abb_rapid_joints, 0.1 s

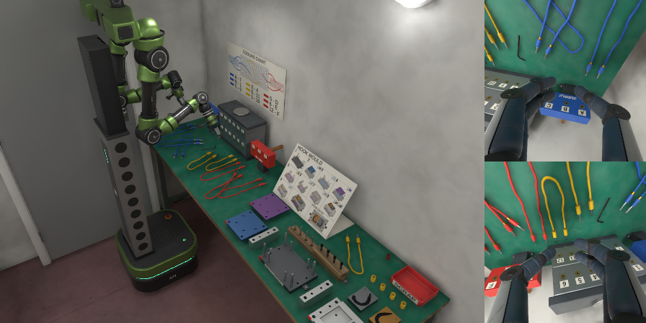R joints -12 -18 126 -35 -98 -79, 398 -205 1037, 29 14 -95, -1 99 15, 28, tips 0 -23 145, 12 22 146, -12 22 146. L joints -12 -18 126 -35 -99 -79, 397 204 1038, 29 -14 -95, 0 99 -15, 27, tips 0 23 145, 12 -22 146, -12 -22 146. Torso joints 816. Base. Camera -477 -1852 2150, 44 69 -57, 84 -54 -1
T_ROB_R: MoveAbsJ [-12.0,-18.1,125.9,-34.5,-98.2,-79.0], vmax, fine, tool0;
T_ROB_R: g_MoveTo 27.7;
T_ROB_R: Set_thumb [0.0,-22.9,145.2];
T_ROB_R: Set_index [11.5,21.9,146.4];
T_ROB_R: Set_middle [-11.5,21.9,146.4];
T_ROB_L: MoveAbsJ [-12.4,-17.9,126.0,-34.7,-99.1,-78.5], vmax, fine, tool0;
T_ROB_L: g_MoveTo 27.3;
T_ROB_L: Set_thumb [0.0,22.6,145.2];
T_ROB_L: Set_index [11.5,-21.8,146.5];
T_ROB_L: Set_middle [-11.5,-21.8,146.5];
Set_torso [816.1];
Set_base [0.0,0.0,0.0];

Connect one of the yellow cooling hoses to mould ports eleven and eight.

T_ROB_R: MoveAbsJ [-16.9,-16.2,118.0,-36.2,-96.5,-76.6], vmax, fine, tool0;
T_ROB_R: g_MoveTo 28.0;
T_ROB_R: Set_thumb [0.0,-23.2,145.3];
T_ROB_R: Set_index [11.5,22.2,146.5];
T_ROB_R: Set_middle [-11.5,22.2,146.5];
T_ROB_L: MoveAbsJ [-15.6,-15.3,121.3,-32.7,-101.0,-76.3], vmax, fine, tool0;
T_ROB_L: g_MoveTo 27.7;
T_ROB_L: Set_thumb [0.0,22.7,145.2];
T_ROB_L: Set_index [11.5,-21.5,146.3];
T_ROB_L: Set_middle [-11.5,-21.6,146.4];
Set_base [0.1,0.1,0.0];
